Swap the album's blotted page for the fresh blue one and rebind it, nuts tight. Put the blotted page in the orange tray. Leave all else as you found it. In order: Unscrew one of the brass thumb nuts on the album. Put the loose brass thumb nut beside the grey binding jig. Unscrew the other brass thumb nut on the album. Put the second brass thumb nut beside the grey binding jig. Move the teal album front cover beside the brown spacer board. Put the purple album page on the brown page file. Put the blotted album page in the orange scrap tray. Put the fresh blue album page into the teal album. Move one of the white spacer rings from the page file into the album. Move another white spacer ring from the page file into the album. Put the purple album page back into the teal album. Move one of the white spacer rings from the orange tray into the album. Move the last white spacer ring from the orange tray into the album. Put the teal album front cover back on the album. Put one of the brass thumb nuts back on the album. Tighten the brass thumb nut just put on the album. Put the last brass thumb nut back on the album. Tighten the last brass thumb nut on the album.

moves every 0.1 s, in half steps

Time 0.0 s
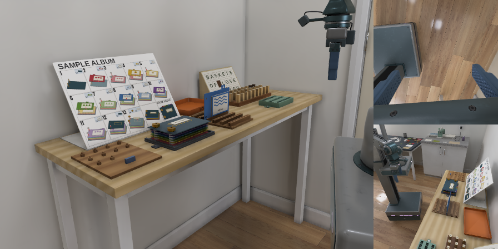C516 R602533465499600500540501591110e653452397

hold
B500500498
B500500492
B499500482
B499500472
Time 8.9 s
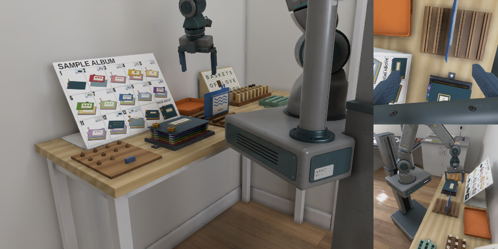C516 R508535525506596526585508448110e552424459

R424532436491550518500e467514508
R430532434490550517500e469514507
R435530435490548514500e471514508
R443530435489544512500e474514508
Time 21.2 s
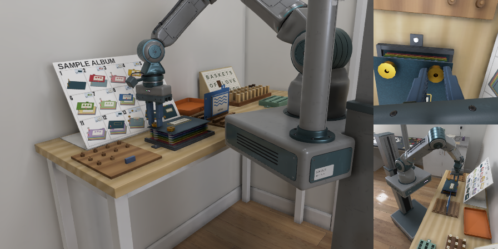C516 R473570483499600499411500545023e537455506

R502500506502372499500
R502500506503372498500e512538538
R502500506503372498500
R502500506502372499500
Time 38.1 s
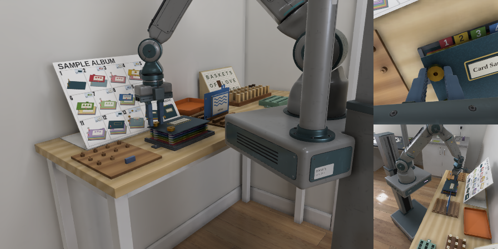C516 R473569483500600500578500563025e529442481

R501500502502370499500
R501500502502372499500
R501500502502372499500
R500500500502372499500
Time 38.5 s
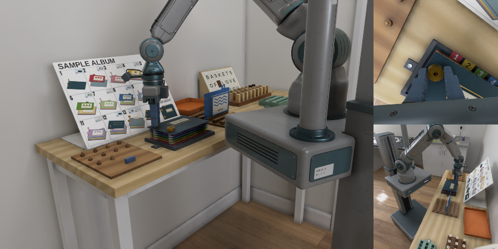C516 R473569483499600499499501600025e533445491

R498500501502372499500e513524550
R498500501502372499500
R500500500502372499500
R500500500502372499500
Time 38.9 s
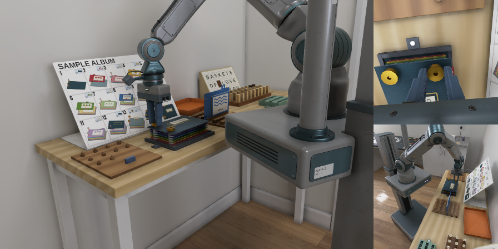C516 R473569483500600500421500562025e535450500

R500500500502372499500e515532546
R500500500502372499500
R502500499500374500500
R502500499501372497500
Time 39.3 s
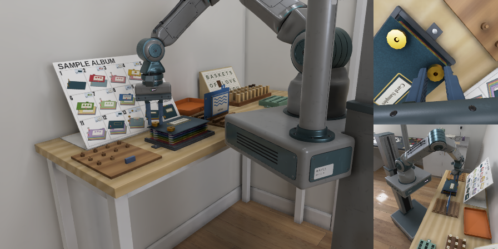C516 R473569483499600500403499478025e538457509

R503500501501372497500e511540541
R503502501501372497500
R503502501499372498500
R503502501501372497500e508538533
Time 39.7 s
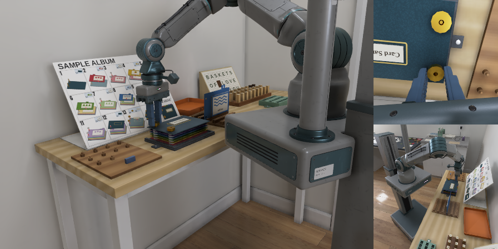C516 R473569483499600499457499410025e540464516

R503500501501372497500
R504498502501372497500
R506494501501380497500e509532523
R504494499502422499500
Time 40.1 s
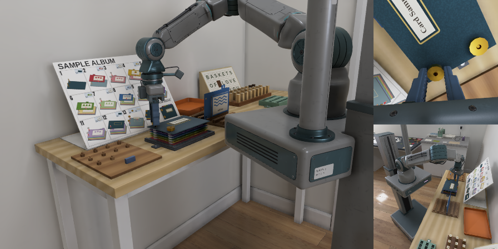C516 R473568482499600499539500408025e542471522

R504498499502468499500
hold
hold
R504500502
R503494501499504498500
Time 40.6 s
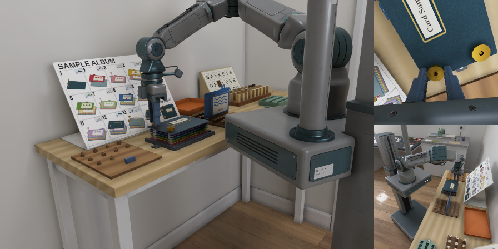C516 R473568482499600500545500411025e542472523

R503486501501510497500
R503478501502526499500
R501472497500550500500
R506474498498576501500e511464485
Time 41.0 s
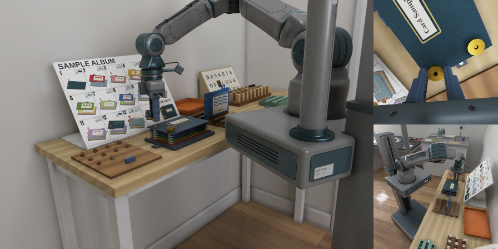C516 R473565483500600500529500404025e543468521

R520480501498598501500e516458481
R536490502498612501500e524448478
R546496502501620502500e528442473
R551500503501622502500
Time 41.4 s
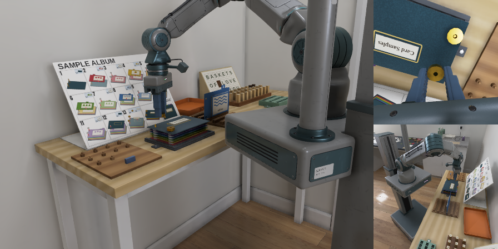C516 R479562483500600500456500410025e547459516

R554502504500622500500
R554502504498622501500
R554502504498624501500
R554500504500624500500
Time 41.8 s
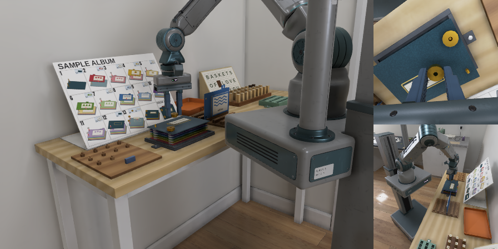C516 R490562484500600500403500474025e552447508

R554500504500622500500
R554502504500622500500
R556502503498622501500
R556502503498622501500
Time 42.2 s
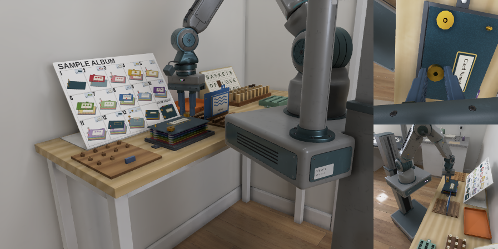C516 R501563485500600500418500557025e556436497

R554500504500622500500
R554502504500624500500
R554502504500624500500
R554504504500620500500
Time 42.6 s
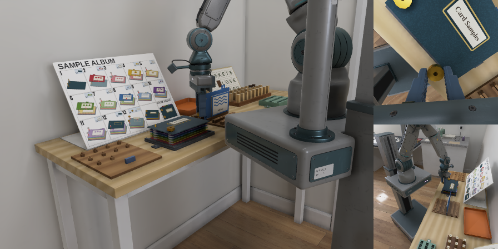C516 R511563485500600500490500599025e558429485

R551504503500618500500
R546518502500604500500
R536536502500582500500
R523560501500554500500
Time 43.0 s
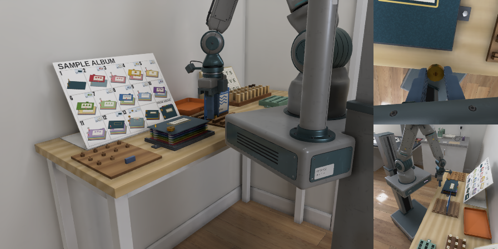C516 R521567486500600500558500581025e556427480

R510578500500528500500
R504576499500510500500
R500556500
R500530500
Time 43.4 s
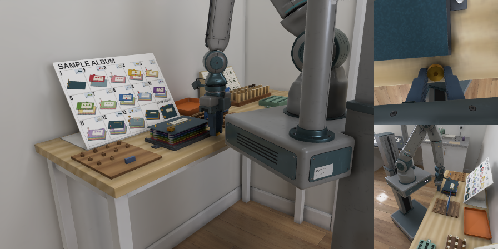C516 R522581486500600500568500573025e540436482

R500512500
hold
hold
R500500500500500500515
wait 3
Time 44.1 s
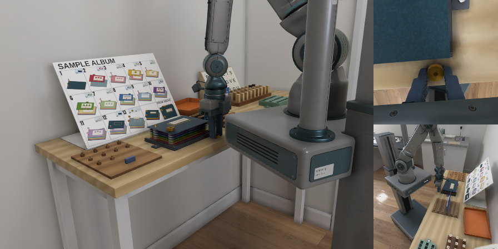C516 R522582486500600500568500573025e538437482

hold
hold
R500498500
R500486500
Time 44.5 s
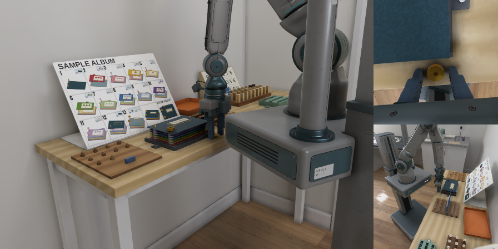C516 R522582486500600500568500573040e538437482

R501470502
R500444500500504500500
R496428498500510500500
R483430493500526500500
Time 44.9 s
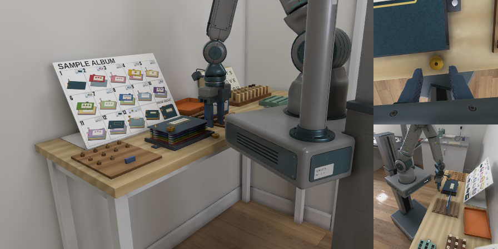C516 R522570486500600500572500570040e550430480

R467444484500548500500e537474472
R443456474498576501500
R426464467498598501507
R411476460498610501500
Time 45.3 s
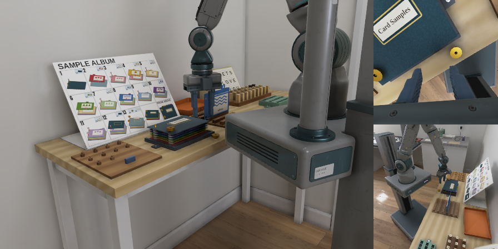C516 R509562481500600500598500521047e553426473

R402486456500614500500
R404494457500616500500
R411502460500618500500
R432514469500616500500
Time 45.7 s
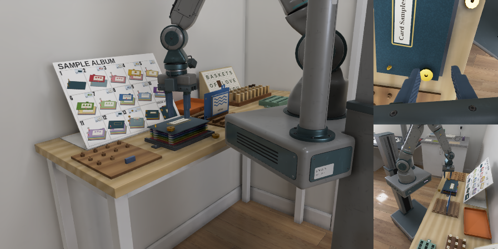C516 R491561473501600500582499443047e541429464

R455526480501612502500
R479534490499604503500
R492536496499590503500
R500528500500566500500
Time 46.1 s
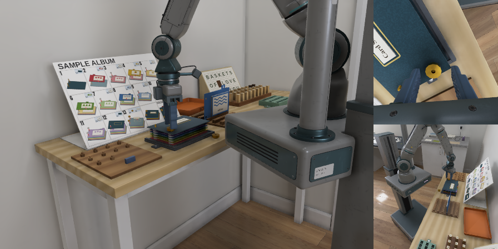C516 R486568471500600500528500404047e532434458

R500518500500542500500
R500508500500520500500
hold
R500500500500500500500
hold
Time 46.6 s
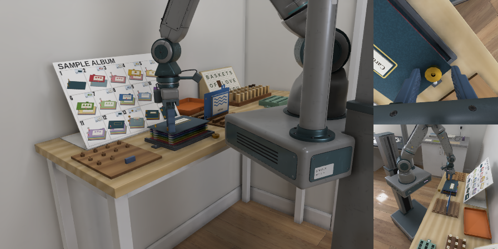C516 R486570471500600500514500401047e530435457

hold
R501500502500506500493
R501502504500514500500
R499504506500518500500
R498504504500516500460
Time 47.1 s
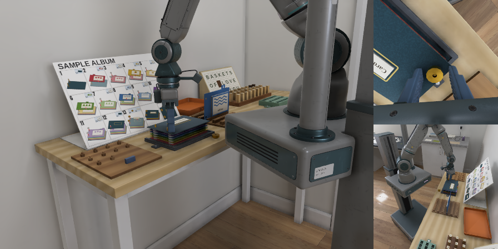C516 R486570472500600500507500400040e529436456

hold
R500502500500504500500
hold
R500502500500492500500
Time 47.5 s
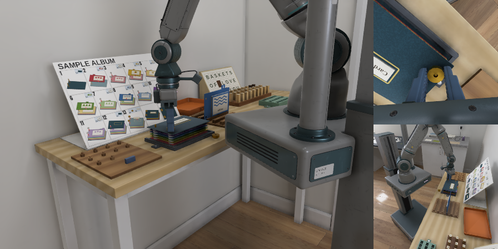C516 R486570472500600500503500400025e529436456

R501502502500450500500
R501502502500404500500
R499500503500376500500
R499500503500370500500
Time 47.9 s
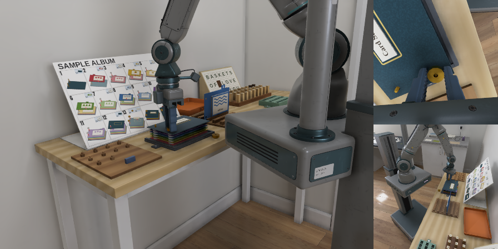C516 R486570472500600500553500415025e530436461

R499500503501370502500
R501500502501372502500
R501500502500372500500e513506550
R501500504500372500500
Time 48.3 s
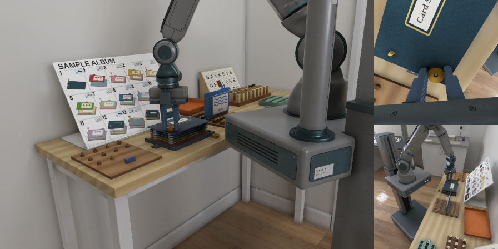C516 R486570472500600500599500490025e532436469

R501500504500372500500
R501500504500372500500
R501500504502372499500
R502500506502372499500
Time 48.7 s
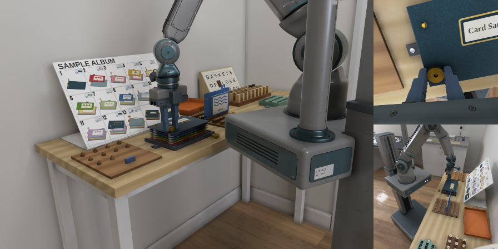C516 R486570471500600499570500572025e534438478

R502500506502372499500e512514552
R502500506502374499500
R502500506502374499500
R503502508502372499500
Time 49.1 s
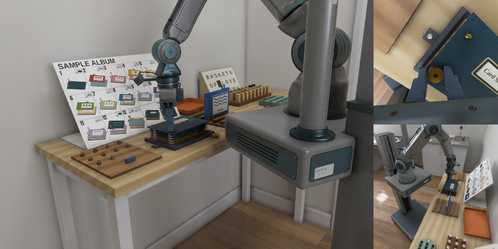C516 R486570471500600499488501599025e537441488

R503502508502372499500e514524551
R501500509503372501500e514528551
R502500510504372499500e514530551
R502502510504372499500
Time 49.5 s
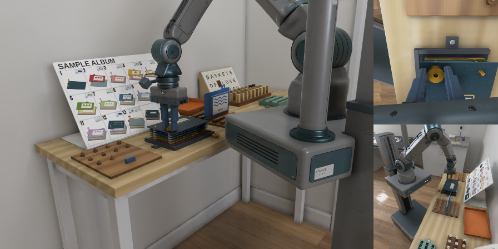C516 R486570471500600499415500552025e540446499

R502502510503374498500
R502502510503374498500
R503502508503374498500
R505502507503372498500e511538544
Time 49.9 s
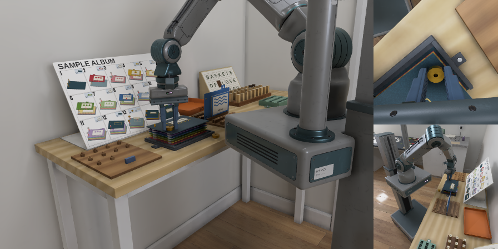C516 R486570471499600499406499467025e542453508

R506502508503372498500e512540545
R506502508503372498500e510540542
R506502508502372496500e508538536
R506502508502372496500e507538531
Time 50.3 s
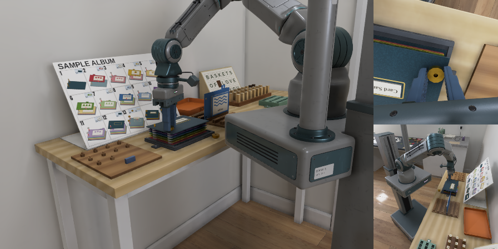C516 R486570471499600499467499405025e544461516

R506502508502372496500e507534527
R505502507503382498500e504534524
R505504507505422497500e500522514
R505504507503468498500
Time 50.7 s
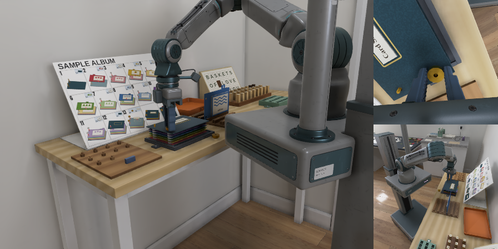C516 R485570471499600498542499409025e545468521

hold
hold
R501500502500500500500
hold
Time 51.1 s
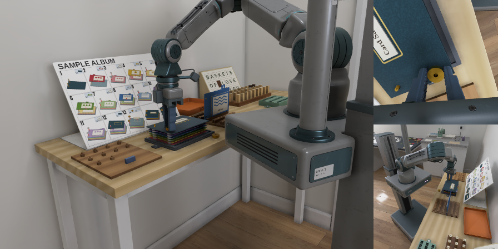C516 R485570471499600498546499411025e545468521

hold
hold
R500500500500500500500
hold
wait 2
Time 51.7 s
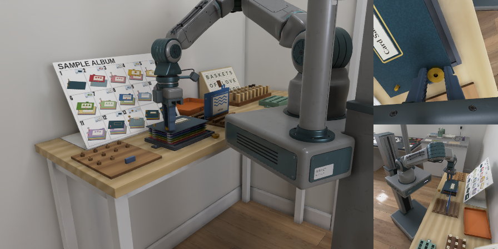C516 R485570471499600498546499411025e545468522

R503500501502510499510
R505500504503548498500
R505502504502590499500
R504502502500616500500e496468476
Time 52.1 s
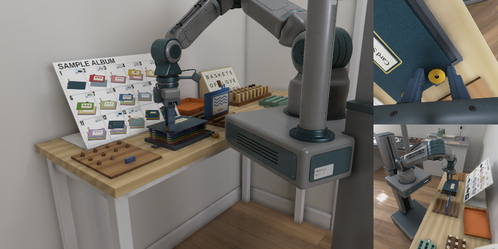C516 R486570472500600500517500401035e544464519

R503502501498624501500
R501500502499628503500
R500498500499628503500
R502498499498628501500e492464464
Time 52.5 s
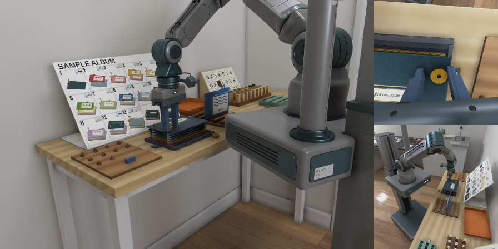C516 R486570472499600500435499424035e543457512

R500500500498628501500
R500500500500628500500
R500500500500628500500
R502500499498628501500e489468456
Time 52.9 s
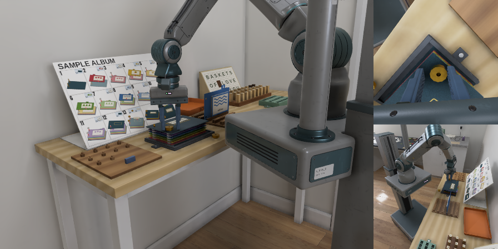C516 R486570472500600500400500503035e541450504

R502500499499628503500
R502498499501628502500
R499498498500628500500
R499500498498628501500
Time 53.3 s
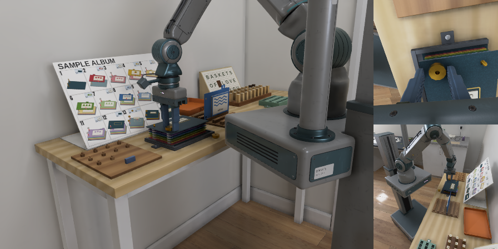C516 R486570472500600500440500580035e538443494

R500500500498628501500e492480457
R502500499498628501500
R502498499498628501500
R501500497500628500500
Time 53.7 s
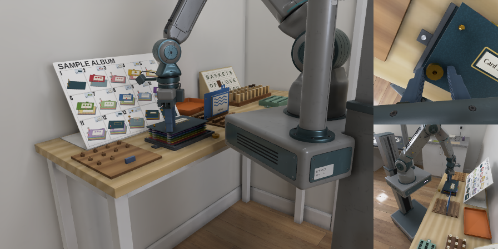C516 R486570472500600499525501597035e536440484

R501500497500628500500
R499500498500628500500
R500498500498628501500
R502500499498626501500
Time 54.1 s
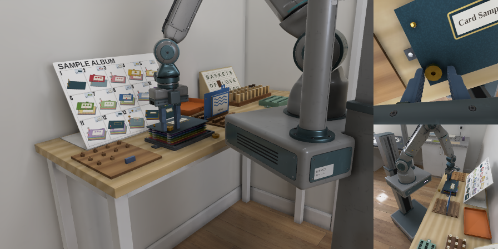C516 R486570472500600500592500540035e534437474

R502500499500620500465e492494464
R502500499500548500500
R501500502500452500500
R502500503500388500500
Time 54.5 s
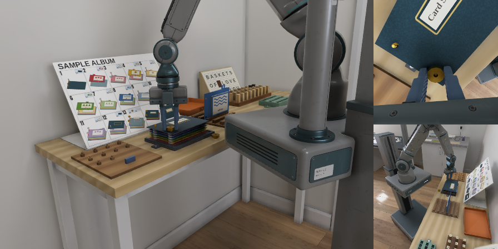C516 R486570472500600500600500507025e533436472

R502500503502372499500
R502500503502370499500
R503500505502368499500e512512552
R502500506502368499500
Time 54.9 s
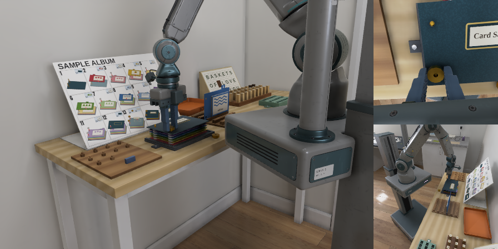C516 R486570471500600500558501582024e535438480

R502500506502368499500
R503500505502368499500
R503500505502370499500e513522554
R503500505502370499500
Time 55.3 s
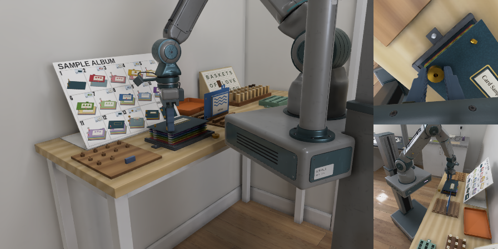C516 R486570471500600499472501596024e538442491

R502500506503368498500
R502500506503368498500
R502500506502368499500e515534553
R502500506502370499500
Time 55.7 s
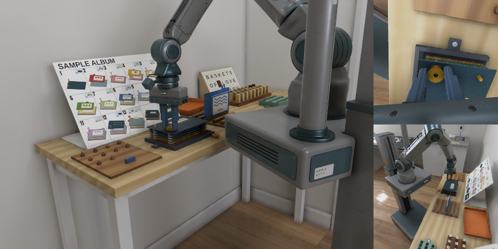C516 R486570471500600499407500538024e540447500

R502500506502370499500
R502500506502368499500e513538550
R502500506502368499500
R502500506502368499500
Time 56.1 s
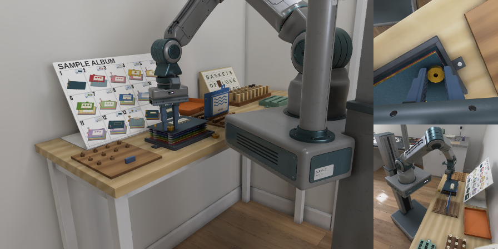C516 R486570471500600499413499451024e542455510

R502500506503370498500e510540542
R500500507503370498500
R500500507503370498500
R500500507502368499500e507538531
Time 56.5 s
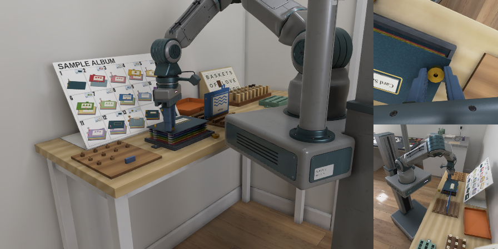C516 R486570471500600499483499401024e544462517

R500500507502372499500
R500500507503408501500
R500500507503456501500
hold
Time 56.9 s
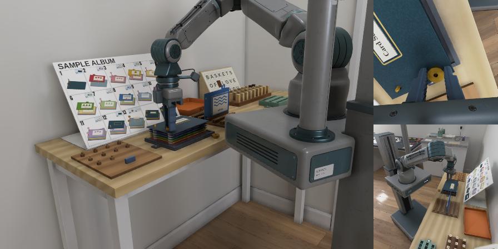C516 R486570471500600499544499410024e544467521

hold
R500500500500500500500
hold
hold
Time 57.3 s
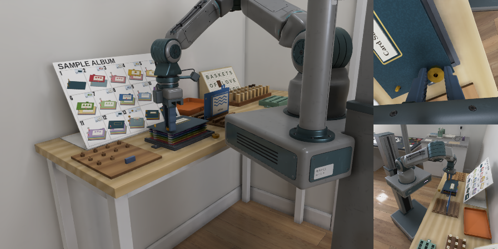C516 R486570471500600499544499410024e544467521

hold
R500500500500500500500
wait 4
R501500504503548501511
R502500506501598502500
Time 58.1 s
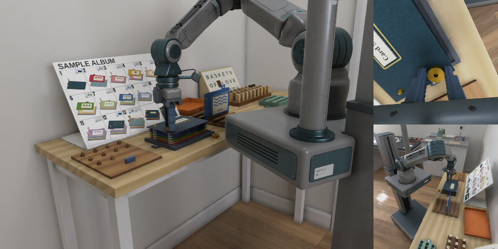C516 R486570471500600500525500403035e544466520

R502500506501626502500
R501500502499628503500e495466472
R500500500498628501500
R500500500498628501500
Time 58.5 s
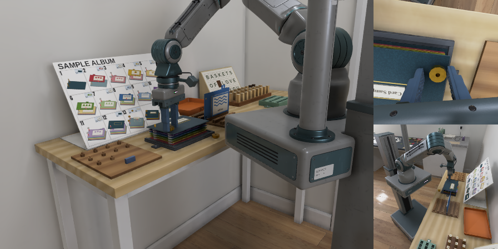C516 R486570472500600499440500420035e543459514

R500498500498628501500
R499498498501628502500
R500500500501628502500
R500500500498628501500
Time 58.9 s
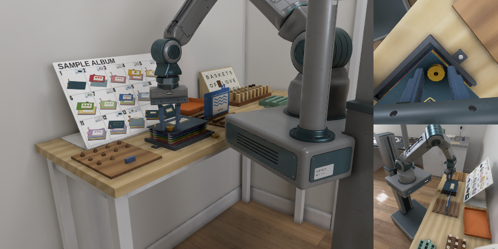C516 R486570472500600500400500497035e541451505

R502500499498628501500e491470460
R502498499498628501500
R502500499500628500500
R500500500498628501500
